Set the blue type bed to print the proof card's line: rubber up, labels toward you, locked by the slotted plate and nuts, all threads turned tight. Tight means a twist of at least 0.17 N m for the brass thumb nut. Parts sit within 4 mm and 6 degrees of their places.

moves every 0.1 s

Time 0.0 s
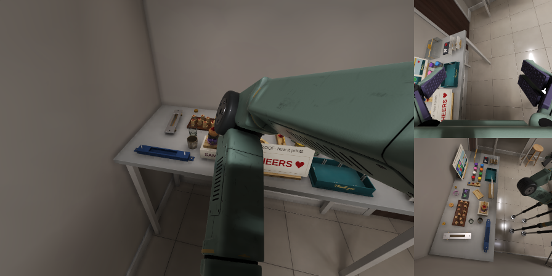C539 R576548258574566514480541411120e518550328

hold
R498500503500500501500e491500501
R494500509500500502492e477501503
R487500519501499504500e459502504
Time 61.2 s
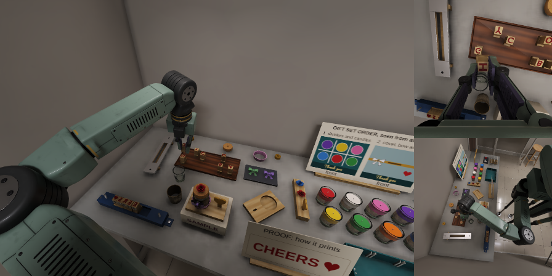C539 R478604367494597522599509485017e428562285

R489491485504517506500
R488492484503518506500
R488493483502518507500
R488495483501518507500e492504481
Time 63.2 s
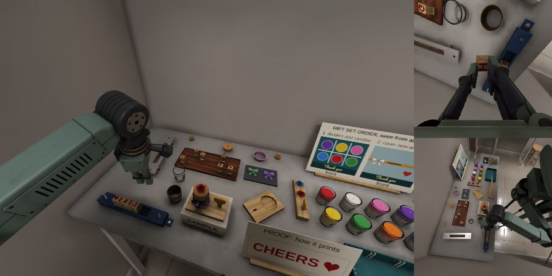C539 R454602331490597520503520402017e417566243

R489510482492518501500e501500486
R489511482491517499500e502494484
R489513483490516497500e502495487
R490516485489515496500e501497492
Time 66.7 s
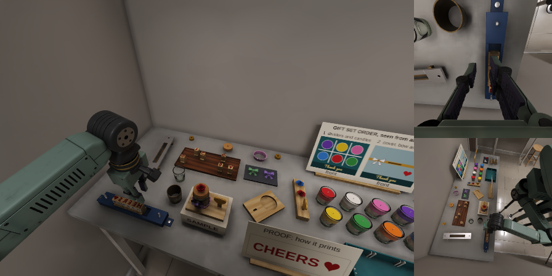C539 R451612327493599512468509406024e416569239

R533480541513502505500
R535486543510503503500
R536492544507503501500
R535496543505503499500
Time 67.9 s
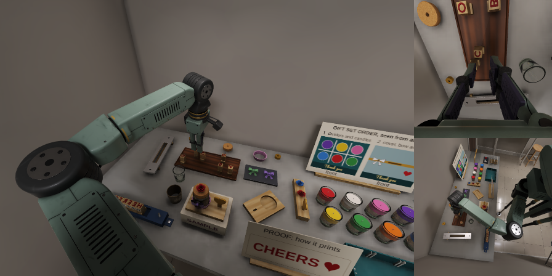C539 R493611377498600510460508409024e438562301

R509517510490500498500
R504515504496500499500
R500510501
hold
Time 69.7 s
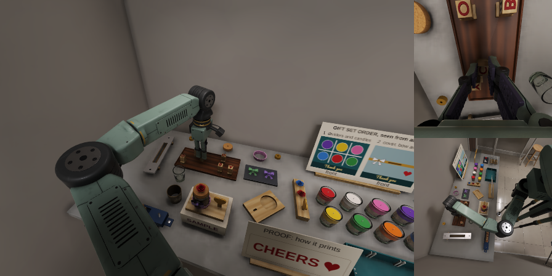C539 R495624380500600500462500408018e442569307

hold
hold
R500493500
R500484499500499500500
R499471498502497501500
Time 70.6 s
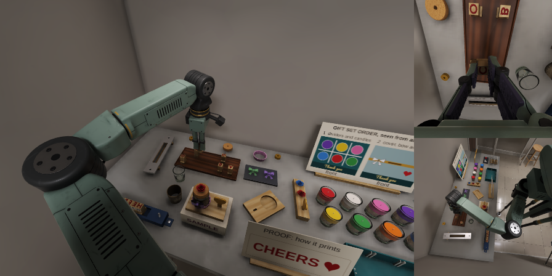C539 R493608376498599511479511403018e438560301

R492487489508482499500
R492489489508482498500
R491491489507482498500e487498481
R491492488506481497500e489497482
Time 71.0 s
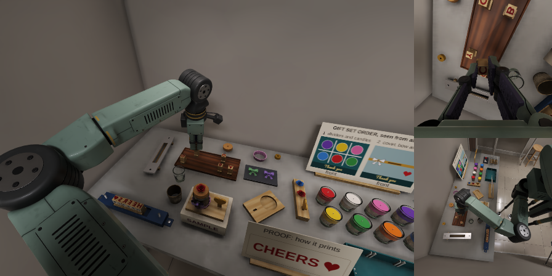C539 R489604372496597522505522403018e433558292

R491493488505481497500e490496482
R491493487504481496500
R491494488503482496500
R491495488503481496500
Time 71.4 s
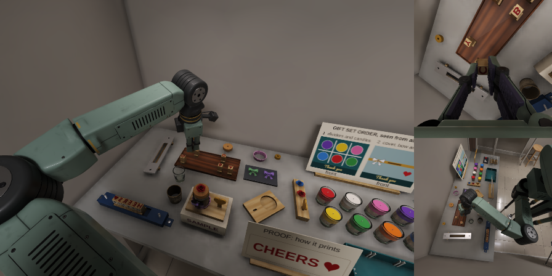C539 R486602366495596527533527409018e429556285

R491496488503481496500
R491496488503481495500
R491496488503481495500
R492497487502482495500
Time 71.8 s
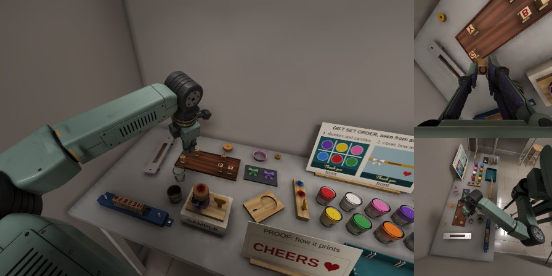C539 R482600361494595530558528423018e426555277

R492498487502482495500
R491499487502481495500
R491499488501481495500
R491499488501481495500
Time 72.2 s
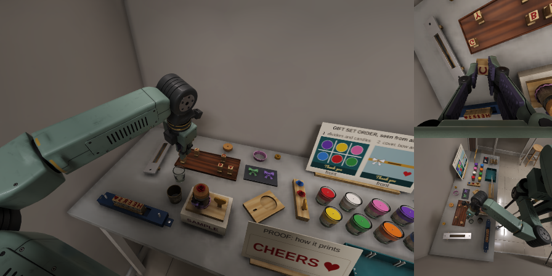C539 R478599356493595530578524443018e424554271

R491499488501481495500
R491499487501481495500
R491499488501481495500
R492500488501481495500
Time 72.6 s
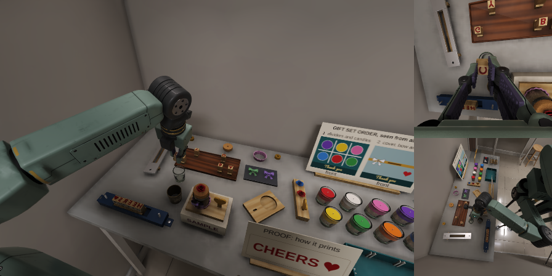C539 R475599351491595530593519467018e423553265

R491500487501481495500
R491500487501482496500
R491500488500481496500
R491501488500481495500
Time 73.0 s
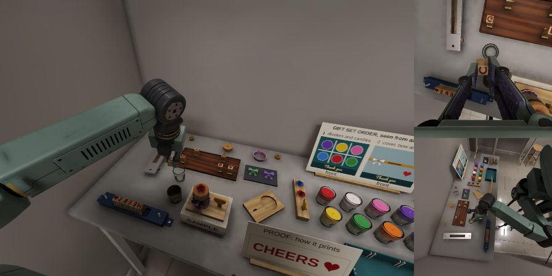C539 R471599345489595528599513494018e422551258

R492501488501481495500
R491501487501481495500
R492501487501481495500
R491502487500482495500
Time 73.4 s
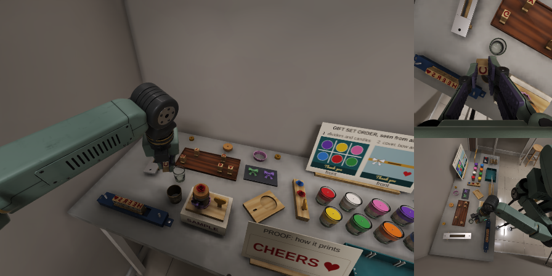C539 R468599340489596527598505521018e421551252

R491502487500481495500
R491502487500481495500
R491502487500481495500
R491503487499481495500
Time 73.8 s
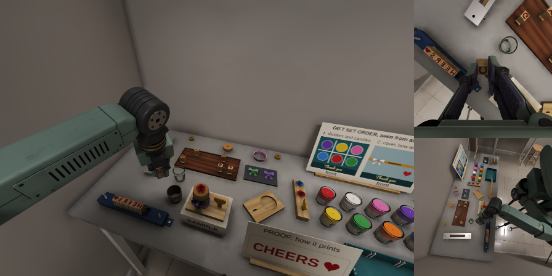C539 R464600335489596524588498547018e421550245

R491504487499481495500
R491505486498481495500
R491505486498481495500
R491506486497481495500
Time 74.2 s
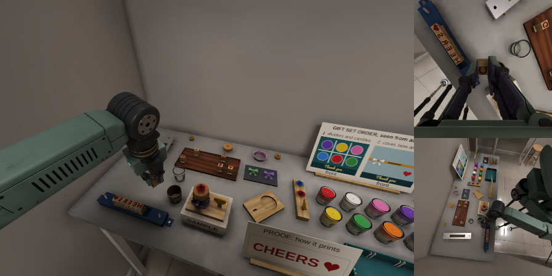C539 R460602329490598519571493570018e421550239

R491507486497481495500e499505489
R491508486496482495500e494518494
R491509486495482494500e491527498
R491511487494482494500e492527500
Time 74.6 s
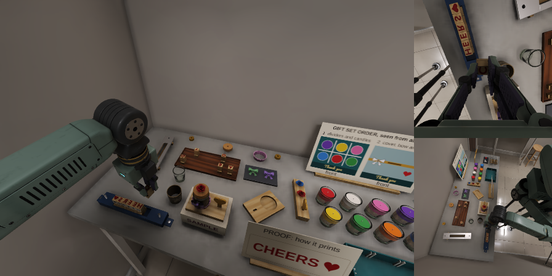C539 R457605324494599512553493585018e419556236

R491514487493483495500e493527501
R492521488492485496500e494524501
R494525490493488496500e496519500
R497524495496494498500e497518502
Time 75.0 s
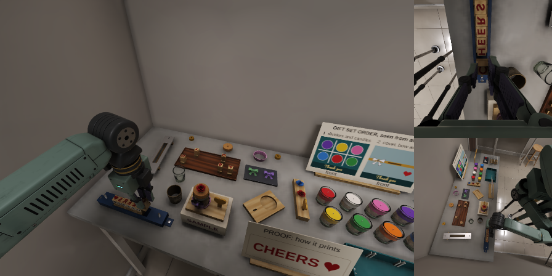C539 R453615318500600501531499595018e417566236

R499519498e497518501
R500511500e498510500
R500503500500500500500
hold
hold
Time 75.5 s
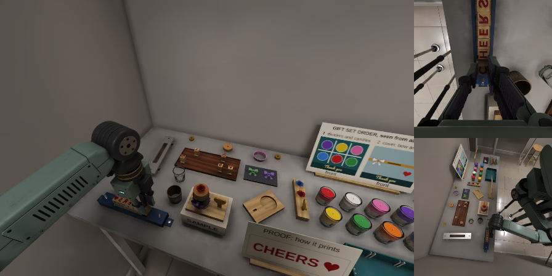C539 R453619318500600500531500595018e416571237

R499502501
R498505501
R498507501
R499508500
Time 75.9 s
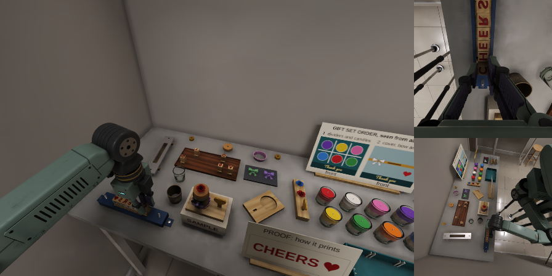C539 R452620318500600500531500595018e416571236

R500508500
R500509500
R500506500
hold
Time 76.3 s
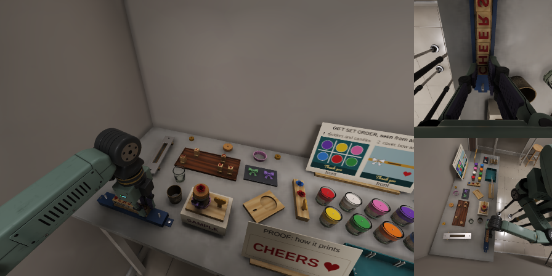C539 R452624318500600500531500595018e416573236

hold
R500500500500500500506
hold
hold
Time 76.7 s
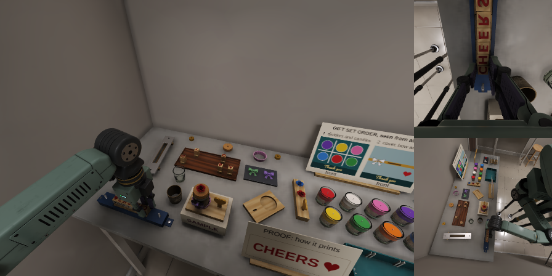C539 R452624318500600500531500595022e416573236

hold
hold
hold
R500493500
R500487502501500500509
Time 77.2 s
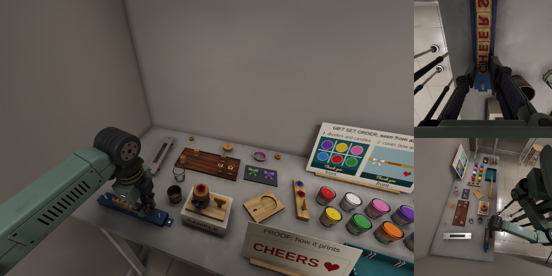C539 R452622318500600500531500595024e416573236

R499482509505501503500
R499482516510502506517
R499485524512505508500
R498489529511509509508
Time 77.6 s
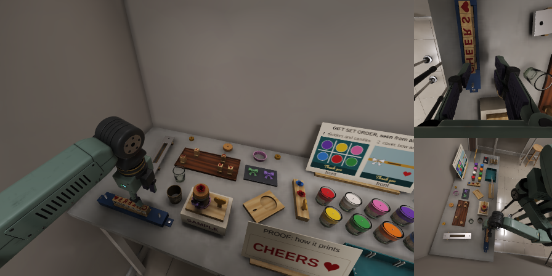C539 R452615326492599514536490593043e416569237

R498494532509514508500
R498496531506516507505
R498497530504517507500
R498497528503518507503
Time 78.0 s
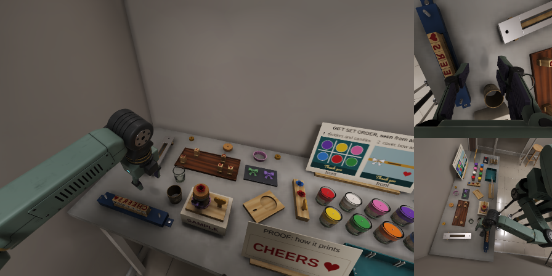C539 R451613339486596524558488581051e416568245

R499498526502518506500
R499498525501518506500
R499499525500518505500
R498500525499518505500
